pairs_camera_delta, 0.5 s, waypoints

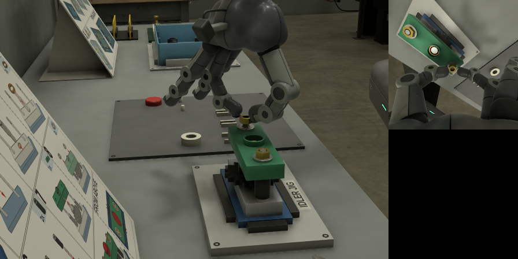R 73 -19 782, 2 94 35, -72 -23 66, 17, tips 0 -21 158, 30 122 160, 0 19 160, -30 118 163. Camera 1231, -2 -94 -35

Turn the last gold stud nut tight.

position x=-1 y=+1 z=-1 rotation rx=-1.3 ry=-51.3 rz=-19.1 grip=-1 thumb thumb_x=+0 thumb_y=+0 thumb_z=+0 index index_x=+0 index_y=+3 index_z=-3 middle middle_x=+0 middle_y=+0 middle_z=+0 ring ring_x=+0 ring_y=+7 ring_z=-6
